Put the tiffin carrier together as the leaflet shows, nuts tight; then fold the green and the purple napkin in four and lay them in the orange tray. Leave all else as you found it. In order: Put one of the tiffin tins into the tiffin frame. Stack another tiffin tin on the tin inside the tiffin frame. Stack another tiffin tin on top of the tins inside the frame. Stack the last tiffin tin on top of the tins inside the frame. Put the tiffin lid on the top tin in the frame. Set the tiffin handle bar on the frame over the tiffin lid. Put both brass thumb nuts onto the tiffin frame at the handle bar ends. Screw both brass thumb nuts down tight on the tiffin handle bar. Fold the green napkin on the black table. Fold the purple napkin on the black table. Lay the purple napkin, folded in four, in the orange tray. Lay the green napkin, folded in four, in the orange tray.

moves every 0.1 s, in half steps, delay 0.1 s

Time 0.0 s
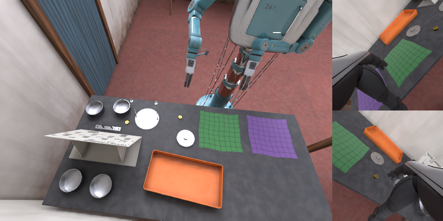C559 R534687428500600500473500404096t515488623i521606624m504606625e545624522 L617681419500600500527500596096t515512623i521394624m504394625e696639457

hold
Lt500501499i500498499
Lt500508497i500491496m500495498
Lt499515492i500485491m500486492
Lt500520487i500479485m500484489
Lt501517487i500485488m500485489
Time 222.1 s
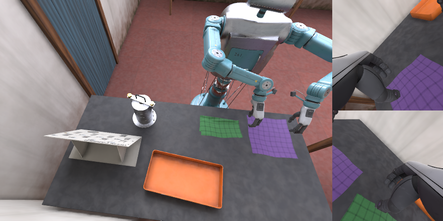C559 R623693355501600500490500401044t515517624i521576625m504576625e556631409 L679693347500600500519500598044t515483624i521424626m504424625e739635414

B498554499
B498546500
B498535500
B499522500
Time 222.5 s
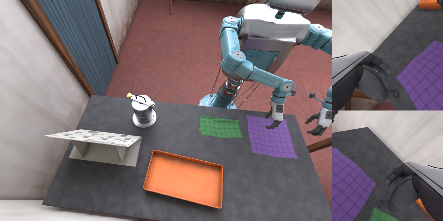C559 R648693353500600500490500401044t515517624i521576625m504576625e583631406 L703693344500600500520500598044t515483624i521424626m504424625e766635412

B500509500
hold
hold
hold
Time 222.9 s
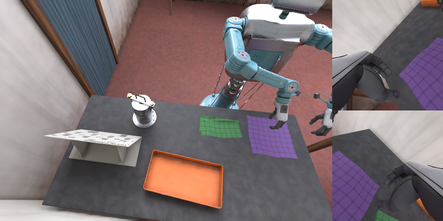C559 R649693353501600500490500401044t515517624i521576625m504576625e585631406 L705693344500600500520500598044t515483624i521424626m504424625e768635411

hold
hold
hold
hold
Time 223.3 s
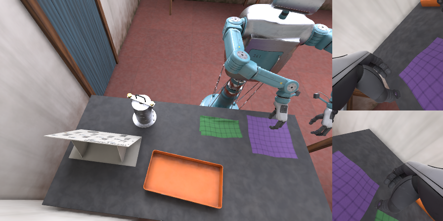C559 R650693353501600500490500401044t515517624i521576625m504576625e585631406 L705693344500600500520500598044t515483624i521424626m504424625e768635411

R498520503 L498520503
R495544504500498500500 L495544506
R491566505 L491566508500498500500
R488576506500498500500 L490576510
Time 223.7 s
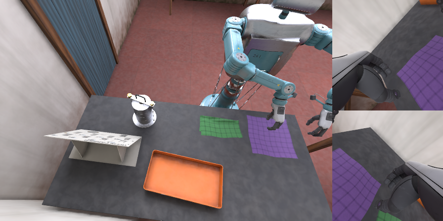C559 R649701353501600500491500400044t515517624i521576625m504576625e585636406 L704701345500600500519500598044t515483624i521424626m504424625e767638411

R491580505499498502500e502540504 L491580511500498500500
R494576505e506536505 L494576508
R496568505500498500500e506536505 L496568505
R497562500e509536505 L496562502
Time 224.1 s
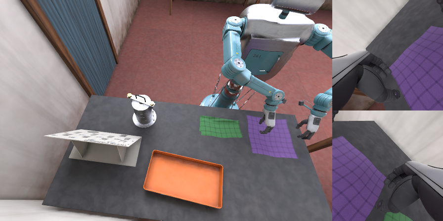C559 R647718354500600500492500400044t515517624i521576625m504576625e585645407 L702718347500600500518500598044t515483624i521424626m504424625e765646410

R498550499 L499550502
R500536500 L500536500
R499518502 L499518502
R499506502 L500506500
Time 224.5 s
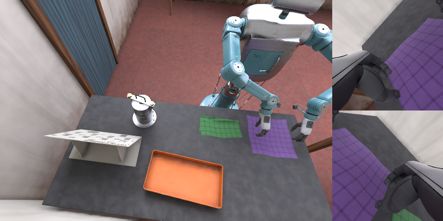C559 R647726354500600500492500400044t515517624i521576625m504576625e587649408 L702726347500600500518500598044t515483624i521424626m504424625e763650409

hold
hold
R501518498 L500518500
R501534498 L500534500
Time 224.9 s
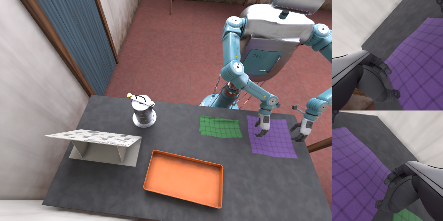C559 R647726354500600500492500400044t515517624i521576625m504576625e587650408 L702726347500600500518500598044t515483624i521424626m504424625e763650409

R502542501497502500500 L500540500497500500500e490516497
R500538500 L498538499
R502530501 L498532499
R500522500 L500524500
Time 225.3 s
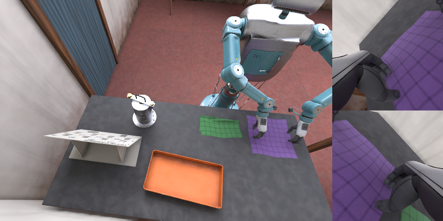C559 R647735354500600499491499400044t515517624i521576625m504576625e590656410 L702735347500600499518501598044t515483624i521424626m504424625e760654409

R500520500 L500518500
R500516500 L500514500
R500510500 L500510500
Li500499499
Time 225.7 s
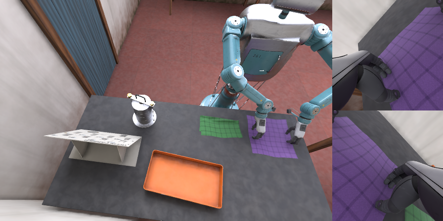C559 R647737354500600499491499400044t514517624i521576625m504576625e591657410 L702737347500600499518501598044t514483624i521424626m504424625e759655409

Lt501499500
Rt501501500
Rt501504500i500497500m500497500 Lt501497500i500502500m500502500
Rt501506500i500495500m500495500 Lt501495500i500504500m500505500
hold
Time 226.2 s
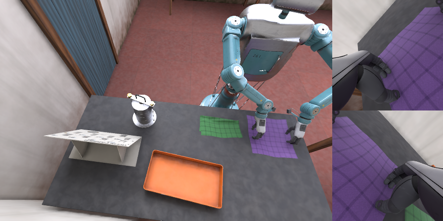C559 R647737354500600499491499400043t514517624i521574625m504575625e591657410 L702737347500600499518501598043t514483624i521425625m504425625e759655409

Ri500495500m500495500 Li500504500m500505500
Ri500495500m500495500 Li500504500m500504500
R498510499t501505500i500495500m500495500 Lt501495500m500504500
Ri500495500m500495500 Li500504500m500504500
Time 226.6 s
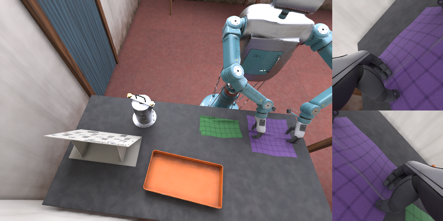C559 R647737354500600499491499400035t514518624i521568625m504568625e591657410 L702737347500600499518501598037t514482624i521430625m504431625e759655409

Rt501506500i500495500m500495500 Lm500504500
Rt501507500i500495500m500495500 Lt501494500i500503500m500504500
Ri500495500m500495500 Li500503500m500504500
Rt501508500i500495500m500495500 Lt501493500i500503500m500504500
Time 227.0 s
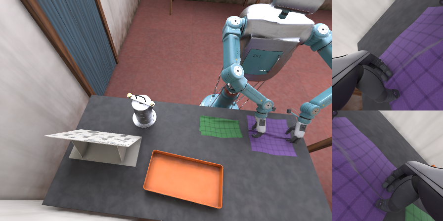C559 R647737355500600499491500400028t514520625i521562625m504562625e590657410 L702737347500600499518501598032t514482624i521434625m504436625e759655409

Rt501509500i500495500m500495500 Lt501493500i500503500m500505500
Ri500494500m500495500 Lt501493499i500503500m500505500
Rt501510499i500494500m500495500 Lt501492499i500503500m500505500
Rt501510499i500494500m500495500 Li500504500m500505500
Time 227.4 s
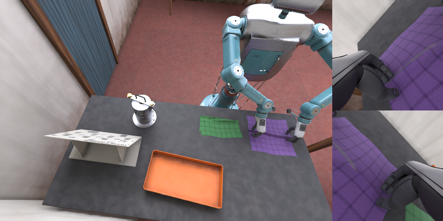C559 R647737355500600500491500400018t514523625i521556626m504556625e590657410 L702737347500600499518500598024t514478624i521437625m504442625e759655409

Rt501510499i500494499m500495500 Lt501494500m500505500
Ri500494499m500495500 Lt501494500i500504500m500505500
Rt501508500m500494500 Lt501494500i500504500m500505500
Rt501508499 Lt501493500i500504500m500505500
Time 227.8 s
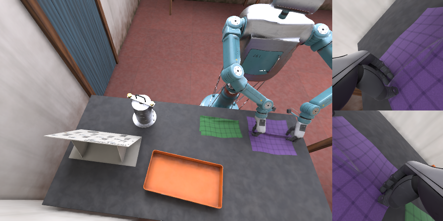C559 R647737355500600499491499400004t514530625i522548625m504550626e590657410 L702737347500600499518501598015t514475625i521442625m504448625e759655409

Rt501509499 Lt501492500i500504500m500505500
Rt501510499 Lt501492500i500504500
Rt501508498m500498499 Lt501491499i500504500
Rt501512496i499495498m500497498 Lt501490499i500505500
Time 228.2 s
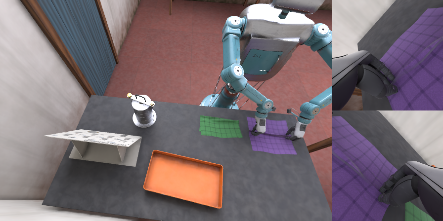C559 R647737355500600499491499400000t514533626i522548625m504547626e590657410 L702737347500600499518501598007t514471625i521446625m504453625e759655409

Rt502515495i498492497m501496497 Lt501490499i500505500
Lt501491499i500505499
Lt501491499
Lt501495499
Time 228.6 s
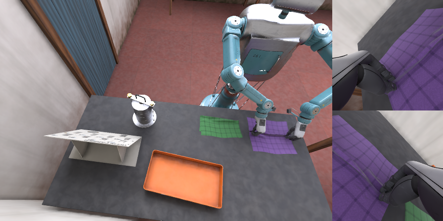C559 R647737354500600499491499400000t514534625i520547625m504547625e590657410 L702737347500600499518501598000t515465625i521451625m504453625e759655409

Lt501491497i499505498m501502499
Lt501487496i499508497m501503498
Lt501485495i499509496m500504498
Lm500504498
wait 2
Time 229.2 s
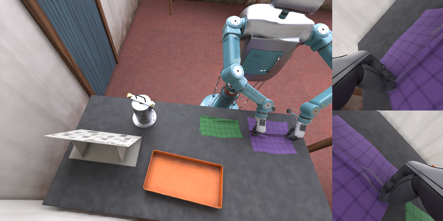C559 R647737354500600499491499400000t514534625i520547625m505547625e590657410 L702737347500600499518501598000t515464625i522451625m504454625e760655409

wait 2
R498490499e496486495 L501488498
R498470499e490472493 L501468498
R498460499 L501458498
R499464502 L502466501
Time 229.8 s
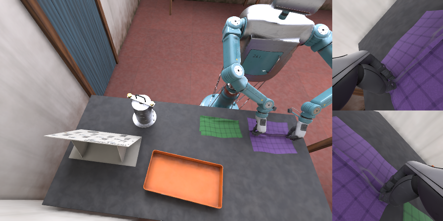C559 R647733354500600499491499400000t514534625i520547625m505546625e589653409 L702733346500600499518501598000t515464625i522451625m504454625e761653409

R500480500 L500482500
hold
hold
L502500501
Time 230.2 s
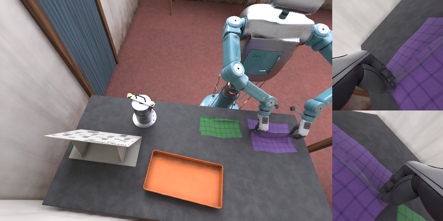C559 R647729354500600499491499400000t514534625i520547625m505546625e588652409 L702729347500600499518501598000t515464625i522451625m504454625e762652409

R498498499 L501498498
R499482489503500500500 L499482489502500501500
R496464476 L496464476503500500500
R492450464 L494450462
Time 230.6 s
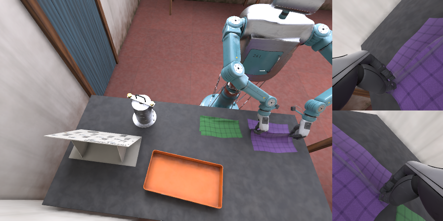C559 R647727353500600500491500400000t514534625i520547625m505546625e588650408 L702727345500600500518500598000t515464625i522451625m504454625e762650408

R491444455 L493444454
R491440450 L493440450e483466479
R493438450 L493438450
R492438448e513464493 L491438450
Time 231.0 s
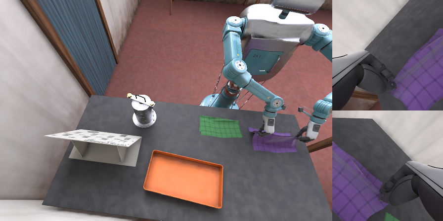C559 R645714343500600500491500400000t514534625i520547625m505546625e589643407 L700715335500600500518500598000t515464625i522451625m504454625e758643404

R492442451 L492442451
R492456461 L493454460
R495474474 L496472472
R500504497 L501504498
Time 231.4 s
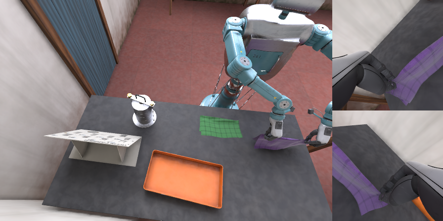C559 R644704334500600500491500400000t514534625i520547625m505546625e592639406 L699703326500600500518500598000t515464625i522451625m504454625e754639401

R503530520 L504530521
R504542534 L506544535
R505542539 L506542538
R505540542 L507540540e519510515
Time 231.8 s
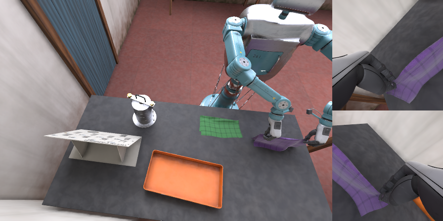C559 R645709338500600500491500400000t514534625i520547625m505546625e590642406 L700709331500600500518500598000t515464625i522451625m504454625e757643403

R507538543 L507538543
R507538543e489512504 L507536543
R507538543e492512504 L509538545
R506536545 L509538545
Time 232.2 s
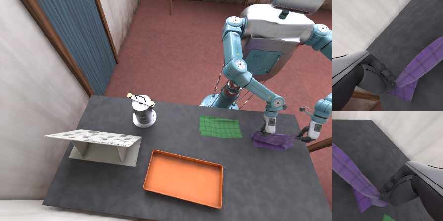C559 R646717347500600500491500400000t514534625i520547625m505546625e588645407 L701717340500600500518500598000t515464625i522451625m504454625e761645407

R506536545 L507538543
R507538543 L507536543
R507538543 L507536543
R507536543 L507538543
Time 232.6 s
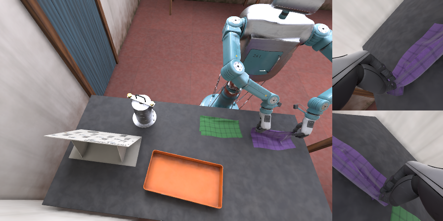C559 R647725357500600500491500400000t514534625i520547625m505546625e586650409 L702725349500600500518500598000t515464625i522451625m504454625e764649411

R506536545e499518504 L507536543
R506532545e502516504 L509532545
R507528543e501516506 L507528543
R506520538 L507520540
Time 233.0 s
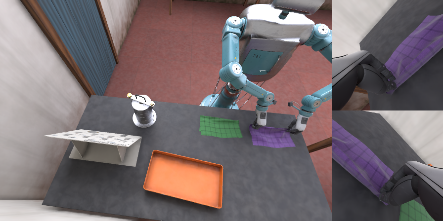C559 R648733366500600500491500400000t514534625i520547625m505546625e586654410 L704733359500600500518500598000t515464625i522451625m504454625e767653415

R506512532 L506512532
R503504520 L504504518
hold
R500500500 L500500500
